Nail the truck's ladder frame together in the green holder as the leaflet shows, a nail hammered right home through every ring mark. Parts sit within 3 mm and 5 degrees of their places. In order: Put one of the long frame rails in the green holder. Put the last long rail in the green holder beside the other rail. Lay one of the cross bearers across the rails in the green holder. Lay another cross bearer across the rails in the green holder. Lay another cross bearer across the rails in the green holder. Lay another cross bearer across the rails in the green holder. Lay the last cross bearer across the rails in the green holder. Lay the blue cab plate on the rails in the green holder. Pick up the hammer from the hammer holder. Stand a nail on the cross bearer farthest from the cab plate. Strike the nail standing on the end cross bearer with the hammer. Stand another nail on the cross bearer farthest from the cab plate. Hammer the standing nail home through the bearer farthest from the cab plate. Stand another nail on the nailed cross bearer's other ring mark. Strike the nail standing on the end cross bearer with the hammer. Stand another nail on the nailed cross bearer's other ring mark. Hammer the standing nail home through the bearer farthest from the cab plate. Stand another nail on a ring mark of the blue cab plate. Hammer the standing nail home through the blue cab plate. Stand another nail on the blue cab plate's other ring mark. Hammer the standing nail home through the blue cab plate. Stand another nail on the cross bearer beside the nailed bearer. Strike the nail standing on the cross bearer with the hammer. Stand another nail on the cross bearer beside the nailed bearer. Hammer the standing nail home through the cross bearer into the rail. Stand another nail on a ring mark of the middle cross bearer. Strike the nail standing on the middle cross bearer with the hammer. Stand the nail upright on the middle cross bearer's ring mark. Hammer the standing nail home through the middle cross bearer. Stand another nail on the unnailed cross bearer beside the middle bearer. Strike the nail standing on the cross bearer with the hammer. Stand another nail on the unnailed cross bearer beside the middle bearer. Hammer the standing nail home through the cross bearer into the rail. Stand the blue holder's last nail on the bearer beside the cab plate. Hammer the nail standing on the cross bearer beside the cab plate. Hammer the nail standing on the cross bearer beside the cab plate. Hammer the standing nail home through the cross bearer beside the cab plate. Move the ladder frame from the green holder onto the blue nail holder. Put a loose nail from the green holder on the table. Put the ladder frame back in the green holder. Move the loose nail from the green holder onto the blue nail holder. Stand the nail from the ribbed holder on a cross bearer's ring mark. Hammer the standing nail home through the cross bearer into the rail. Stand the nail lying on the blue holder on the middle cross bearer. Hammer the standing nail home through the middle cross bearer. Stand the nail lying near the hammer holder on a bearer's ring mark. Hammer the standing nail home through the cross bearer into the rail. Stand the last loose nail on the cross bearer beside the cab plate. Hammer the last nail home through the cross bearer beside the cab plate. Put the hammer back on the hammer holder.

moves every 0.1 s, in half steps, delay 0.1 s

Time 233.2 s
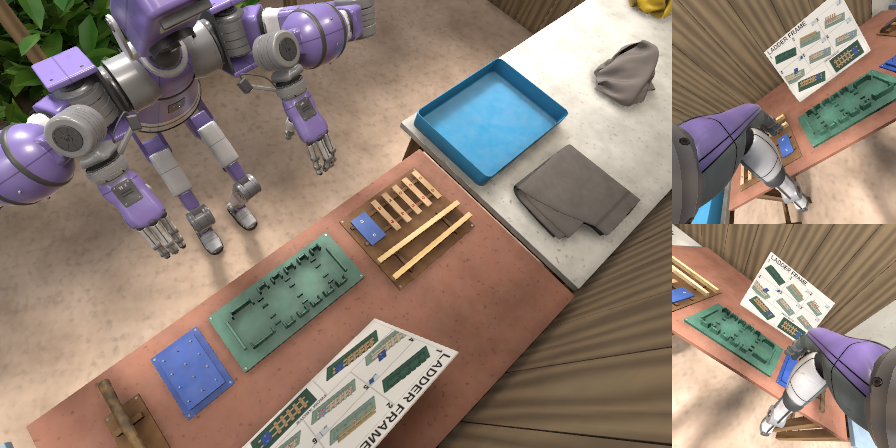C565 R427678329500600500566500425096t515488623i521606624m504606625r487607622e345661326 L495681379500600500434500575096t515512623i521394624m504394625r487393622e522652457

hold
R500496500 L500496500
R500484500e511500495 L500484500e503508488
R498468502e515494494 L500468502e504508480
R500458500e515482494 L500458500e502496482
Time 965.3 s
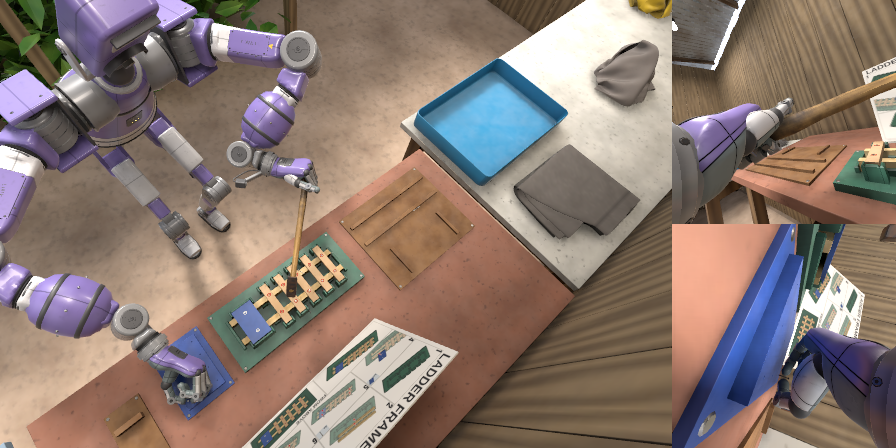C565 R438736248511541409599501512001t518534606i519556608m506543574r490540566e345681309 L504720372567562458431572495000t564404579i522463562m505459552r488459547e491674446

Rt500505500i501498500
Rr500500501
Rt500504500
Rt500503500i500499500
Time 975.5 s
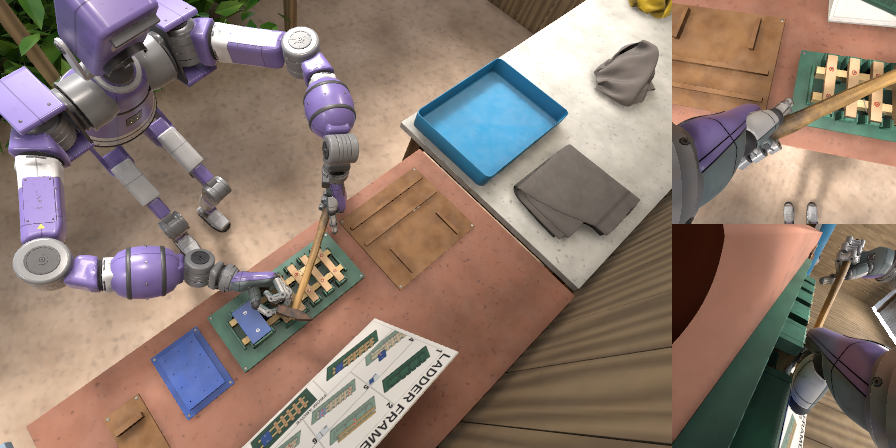C565 R486729298559515420581495559000t517540606i519553608m506543571r490541563e369694312 L501730365433574490426436524000t564403578i522462562m505459552r488459547e491674448

Rt500492501i499508500m500500502r500500502 L500500500500500500500
Rt500496500m500500502
hold
hold
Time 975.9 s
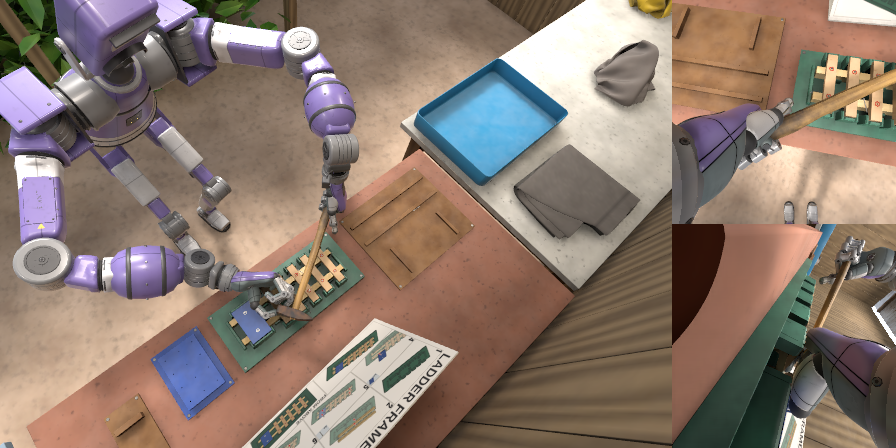C565 R486729298559515420581495559006t517531607i518562608m506544574r490540566e369694312 L501730365433574490427436523000t564403578i522462562m505459552r488459547e491674448

R495498510
R483494524
R479476528497500506500 L500498500
R486452521494500515500e497432492
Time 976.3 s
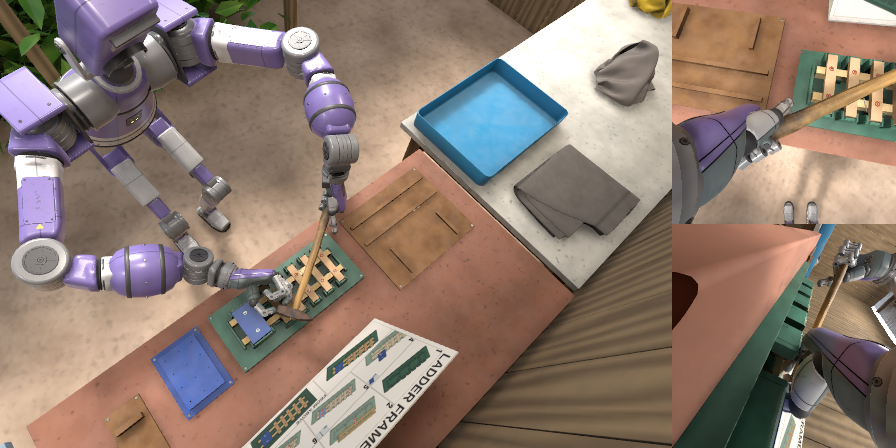C565 R483728301559515420581496559007t517531607i518563608m506544574r490540566e367692311 L501730365433574490427436523000t565403578i522462562m505459552r488459547e491674448

R492438497492500521500e503410494 Le498494498
R494440467494500521500e498414500
R493454439496502516500e492438501
R492480423e490480499
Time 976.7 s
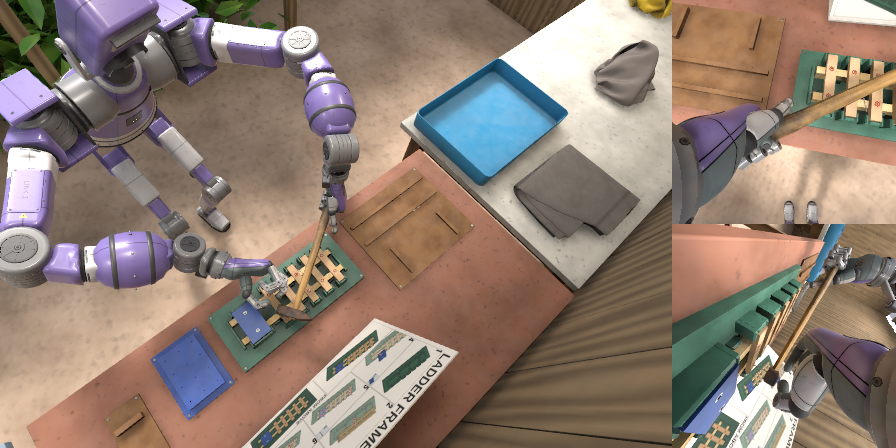C565 R482716298556518419580510559007t517531607i518563608m506544574r490540566e366675310 L501730365433574490427436523000t565403578i522462562m505459552r488459547e491673447

R494498425500500502500e486500498
R494510445e494514497
R496510467
hold
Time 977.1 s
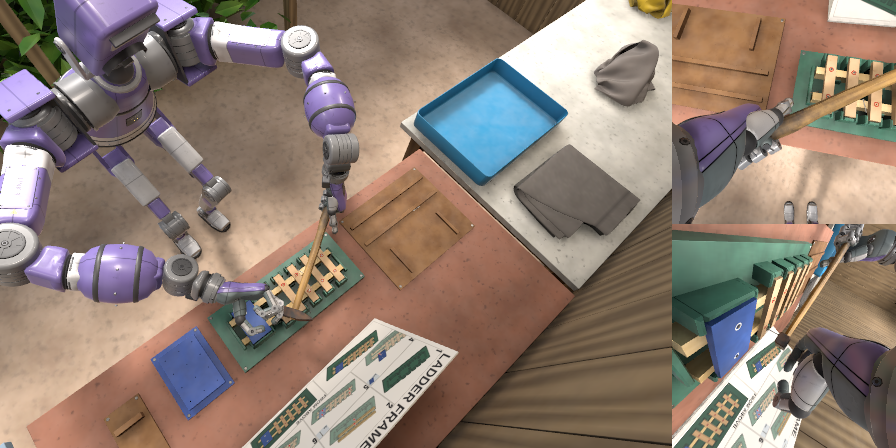C565 R480716284556520419580512558007t517531607i518563608m506544574r490540566e364677310 L501730365433574490427436523000t565403578i522462562m505459552r488459547e491674447

hold
R500500500
hold
R502502500
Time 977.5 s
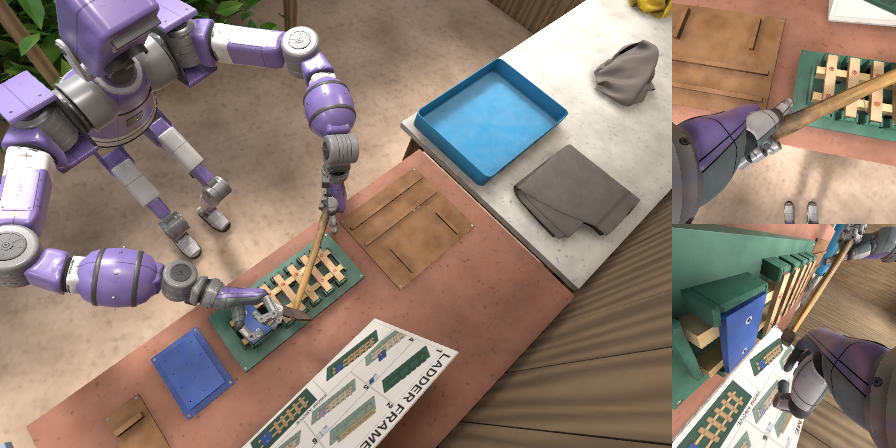C565 R480716283556519419580512558007t517531607i518563608m506544574r490540566e364677310 L501730365433574490427436523000t565403578i522462562m505459552r488459547e491673447

R502508502
R502510502
R500512500
R500510500
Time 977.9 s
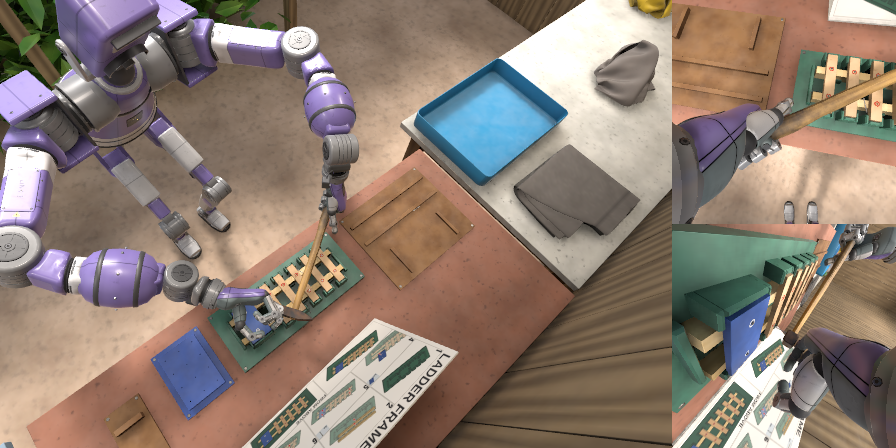C565 R481717283556519419580512558007t517531607i518563608m506544574r490540566e365679310 L501730365433574490427436523000t565403578i522462562m505459552r488459547e491673447

R498508498
R498512498
R498516498
R498518498498500502500
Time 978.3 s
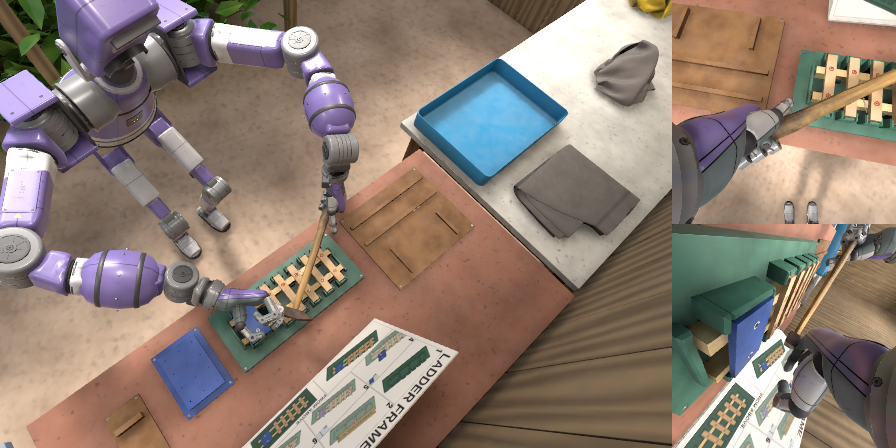C565 R481718283556519419580511558007t517531607i518563608m506544574r490540566e364680310 L501730365433574490427436523000t565403578i522462562m505459552r488459547e491673447

R498522498
R498526498
R498528498
R498530496
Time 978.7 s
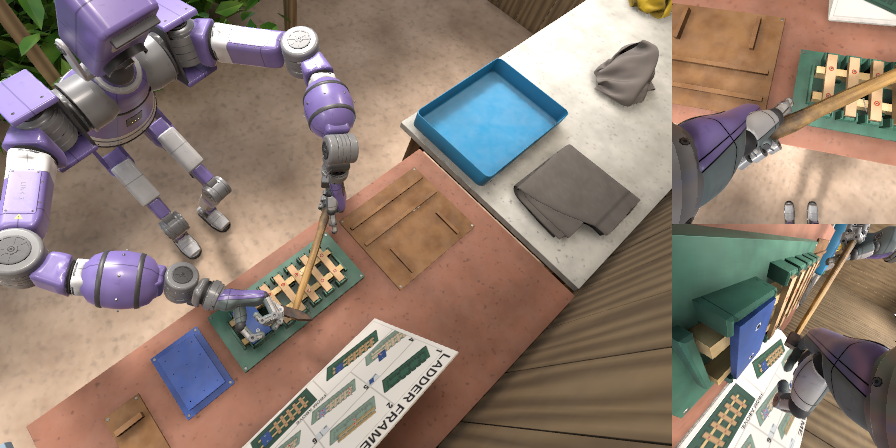C565 R481719283556519420581510558007t517531607i518563608m506544574r490540566e364681310 L501730365433574490426436523000t565403578i522462562m505459552r488459547e491673447

hold
hold
hold
R496530498i500498499
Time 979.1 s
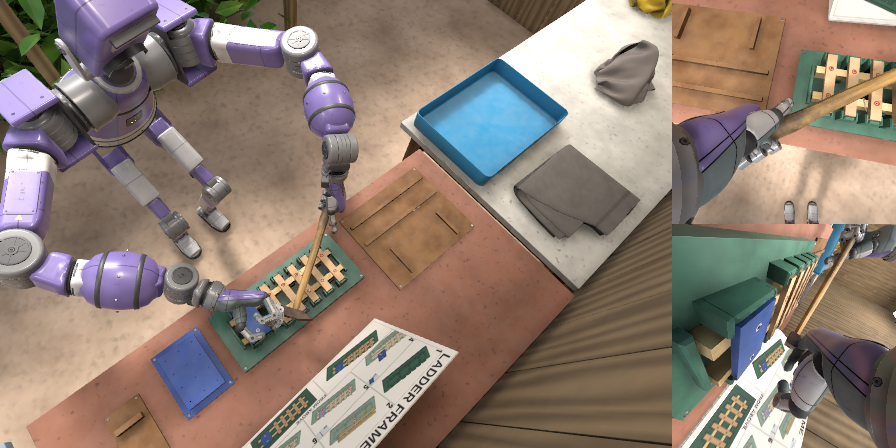C565 R481719283556520420581508559007t517531607i518563608m506544574r490540566e364682310 L501730365433574490426436523000t565403578i522462562m505459552r488459547e491673447

R496532498
R496536498
R498538496
R496540496
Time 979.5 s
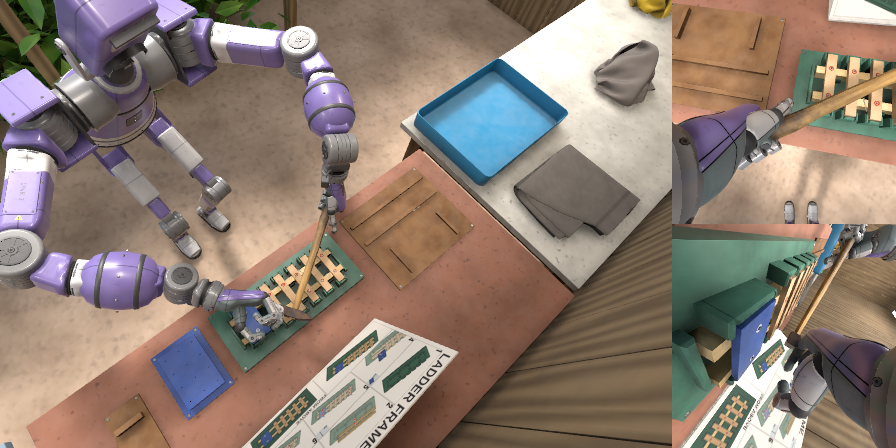C565 R480719283556520420581508559007t517531607i518563608m506544574r490540566e364683310 L501730365433574490426436523000t564403578i522462562m505459552r488459547e491673447

R496538496
R496540496
R499540494i501498500
R497542494
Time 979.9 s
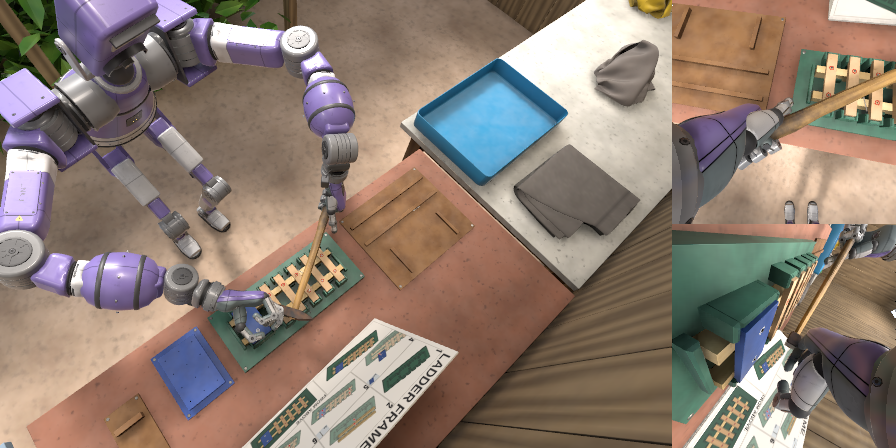C565 R480720283556520420581507559007t517531607i518563608m506544574r490540566e364683309 L501730365433574491426436523000t564403578i522462562m505459552r488459547e491673447

Ri501497500
R496542496
hold
hold
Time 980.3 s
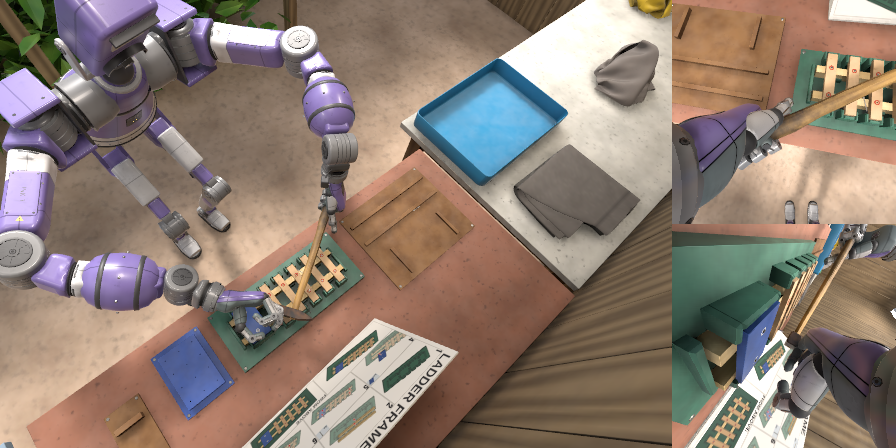C565 R480720283557521420581507559007t517531607i518563608m506544574r490540566e364684309 L501729365433574491426436523000t564403578i522462562m506459552r488459547e491673447

hold
hold
hold
hold
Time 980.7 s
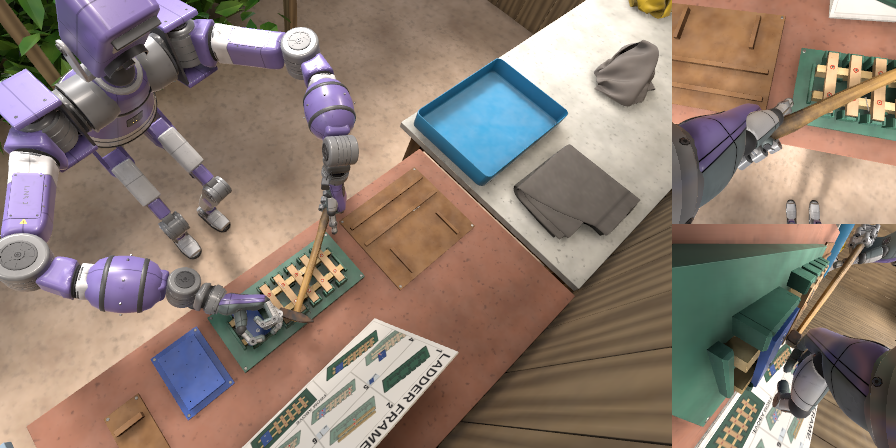C565 R480725282556520419580511558006t517531607i518561608m506544574r490540566e364685310 L501730365433574492426436522000t564403579i522461564m506459553r488460547e490673446

Ri500501500
hold
R500498500
R502474502i500501500
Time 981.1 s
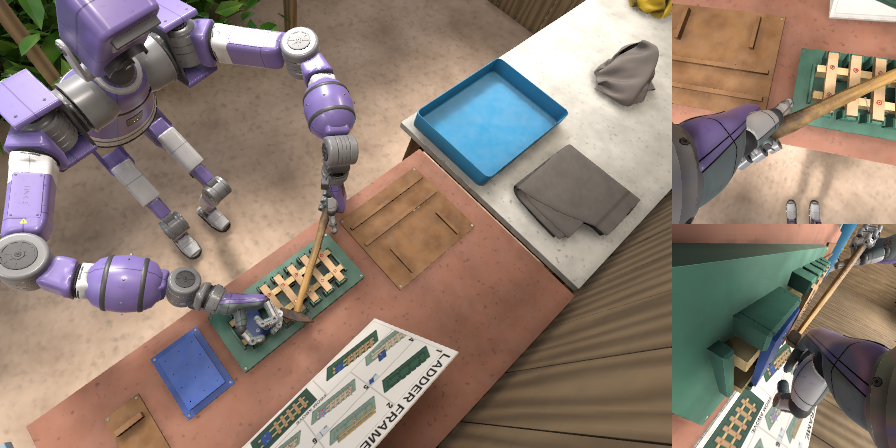C565 R480725282556519419580511558006t517531607i518561608m506544574r490540566e364685310 L501730365433574492426436522000t564403579i522461564m506459553r488460547e490673446

R504448504
R504428502
R500436502502502500500t500501500i500499500
R496464502508510501500t500504498i500496498m500500499e504454504 Le501502506
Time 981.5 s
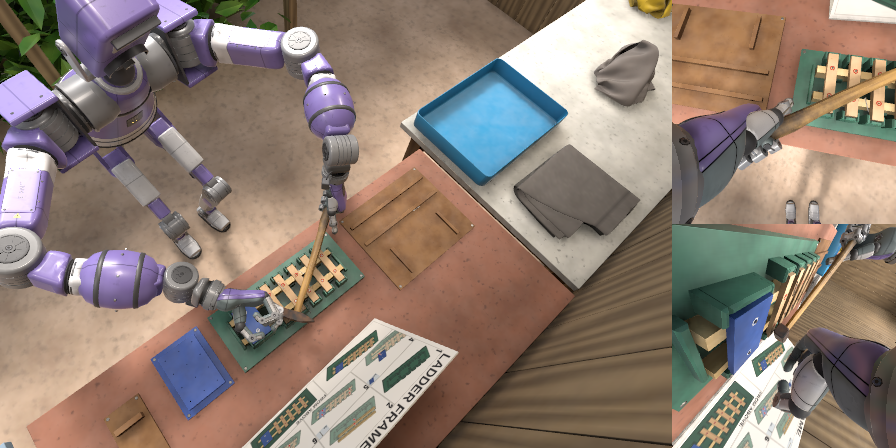C565 R481713283556519419580512558007t517531607i518562608m506544574r490540566e364675310 L501730365433574491426436522000t564403579i522461563m506459553r488460547e491673447

R490494503514518500500t500501500i500499500m500500501e508468505 L500492500
R487506505518524498500t501505498i501496498m500500499r500500499e512480503 L502474500
R485510504522528498500t500499501i500500501m500500501r500500501e512486503 L508458505
R487508505522528500500t500503499i500497499m500500499r500500499 L522458517492500501500
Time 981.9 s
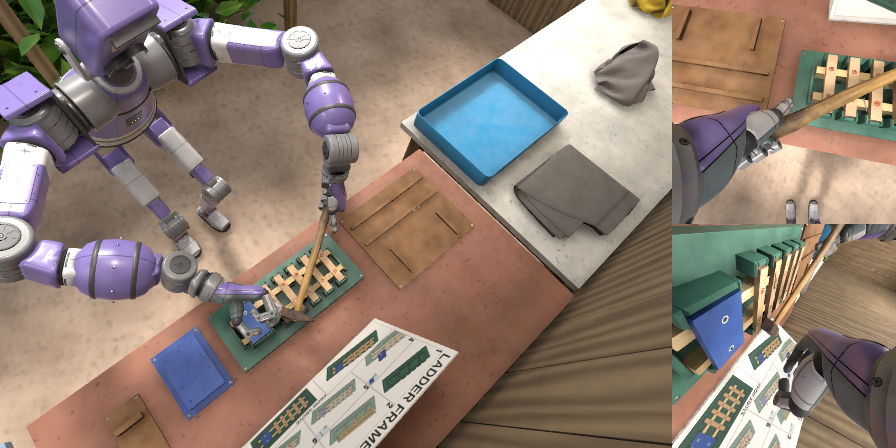C565 R478712283544528415588506547001t518535605i519559606m506544574r490540565e366670311 L502726365433574491426436522000t564403579i522461563m506459553r488460547e490671447

R488508503520526500500t500498501i500502501m500500501r500500501 L539466530
R490508503516520500500i500502501 L552476540492502503500
R494504501510512501500 L554480542492502503500
L556482544492500503500
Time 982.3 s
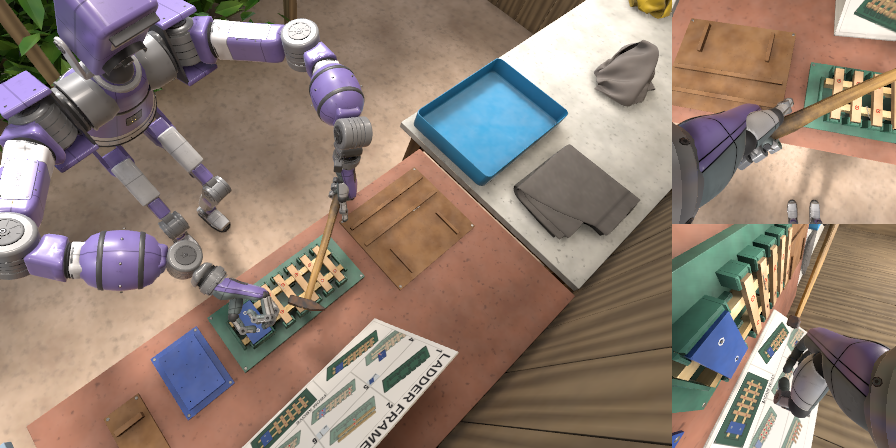C565 R475714284530540413595500532003t518534606i519560608m506544574r490540566e368668312 L510720372432573490427436525000t564403579i522461563m506459553r488460547e491671452

L556484544492500503500
L554486544
L550486540494502503500
L541488531494500503500
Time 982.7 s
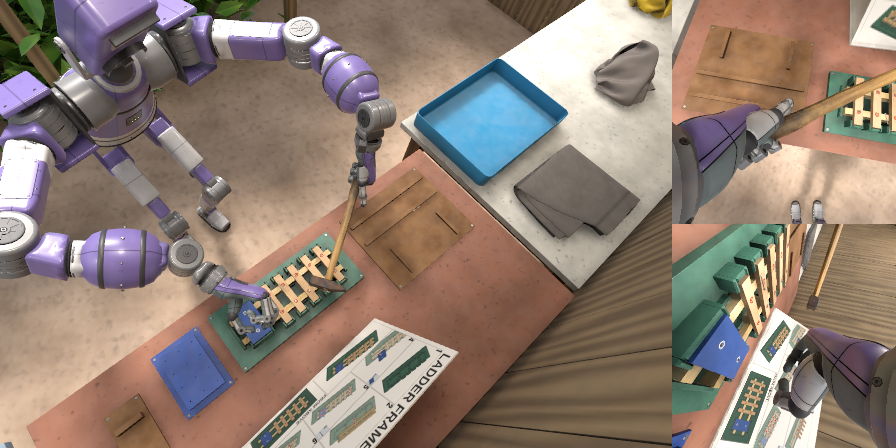C565 R475714283528541413595501531004t518533606i518561608m506544575r490540566e368668312 L522717382431572488428435526000t564403579i522461563m506459553r488460547e491671453

L528490521494500501500
hold
L504498502
hold
